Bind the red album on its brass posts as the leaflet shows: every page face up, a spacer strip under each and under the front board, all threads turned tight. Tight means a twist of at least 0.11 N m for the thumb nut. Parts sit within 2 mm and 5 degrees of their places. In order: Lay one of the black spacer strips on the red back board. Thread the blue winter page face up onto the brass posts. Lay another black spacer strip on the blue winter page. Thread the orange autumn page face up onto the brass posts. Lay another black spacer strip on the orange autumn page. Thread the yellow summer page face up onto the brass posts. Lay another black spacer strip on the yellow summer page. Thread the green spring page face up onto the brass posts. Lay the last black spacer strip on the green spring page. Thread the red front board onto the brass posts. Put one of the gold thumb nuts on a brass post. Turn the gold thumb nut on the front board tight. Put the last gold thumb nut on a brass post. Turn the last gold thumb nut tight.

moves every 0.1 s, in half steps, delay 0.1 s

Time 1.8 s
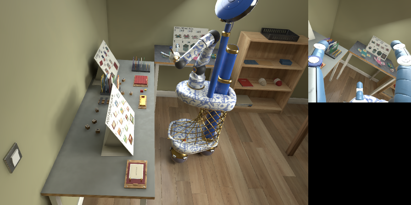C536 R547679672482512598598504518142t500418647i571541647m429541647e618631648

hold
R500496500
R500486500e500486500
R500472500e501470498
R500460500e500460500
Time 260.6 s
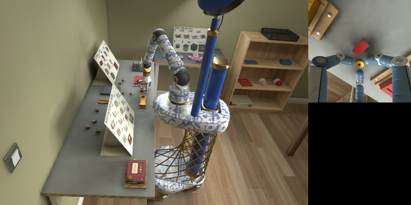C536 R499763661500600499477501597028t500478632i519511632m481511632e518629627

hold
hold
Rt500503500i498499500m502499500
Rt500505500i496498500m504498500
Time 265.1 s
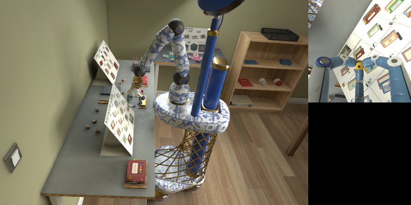C536 R476718537479597484403477487014t500484632i513507631m487507631e536595564

R518530394498468499500
R520532395501468498500
R520532395503468499500
R523532394503468499500
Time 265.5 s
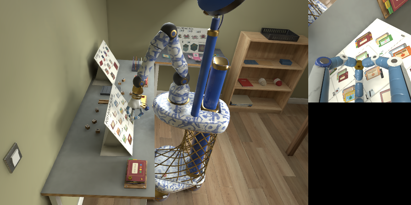C536 R481725511486597478410478461014t500484632i513507631m487506631e526599556

R523530394504470500500
R520530395506470501500
R523528394507468499500
R522526396509470500500
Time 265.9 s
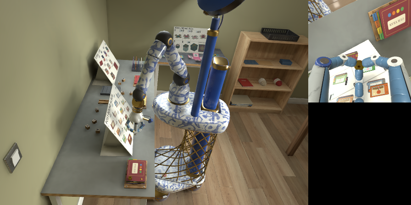C536 R486732488492598480422481440014t500484632i513507631m487506631e520606540

R521526393509470500500
R522524392509470500500
R523524394512470499500
R523524394511468500500
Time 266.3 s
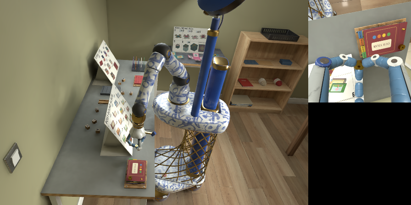C536 R490738467496599486436487425014t500484632i513507631m487506631e518618523

R523524394511468500500
R524526397511470500500
R523526408508472501500i495495497
R519524423504476500500
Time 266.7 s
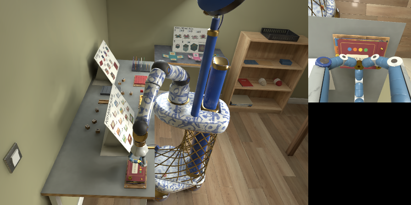C536 R496744441500600497458497409014t500484632i513507631m487506631e518635507

R514518443502482501500
R507512464502488501500
R504504482
hold
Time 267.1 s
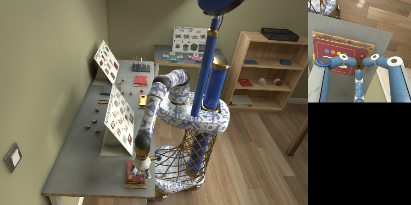C536 R499748428500600501471501404014t500484632i513507631m487506631e521649498

R499500502497500501500
hold
hold
hold
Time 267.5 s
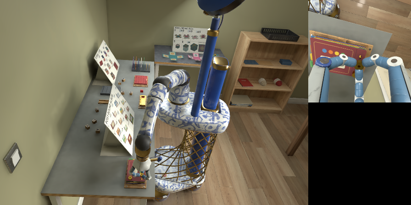C536 R499748428499600500472500404014t500484632i513507631m487506631e521650498

R500498500
hold
R499498497
Rt500507495m506496497
R500498500
hold
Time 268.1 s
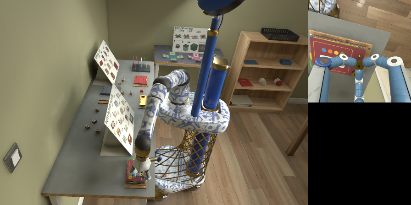C536 R499748427499600500472499404014t500484632i513507631m487506631e521650498

hold
R500502500
R500508500
R502510501
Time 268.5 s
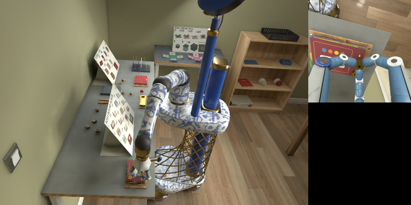C536 R499748427499600500472500404014t500485631i513507632m487507632e521650498

R502510501
R500510500
R500510500
R500510500
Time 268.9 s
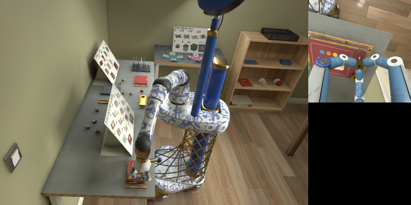C536 R499751427499600500472500404014t500485631i513507632m487507632e521651497

R500510500
R500510500
R500510500
R500508500
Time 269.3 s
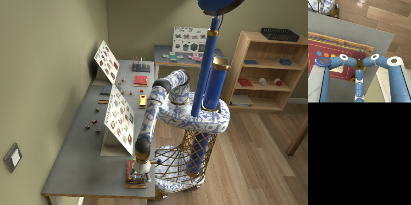C536 R499753427499600500472500404014t500485631i513507632m487507632e521653497

R500508500
R500508500
R500506500t500506496m506494495
R500500500
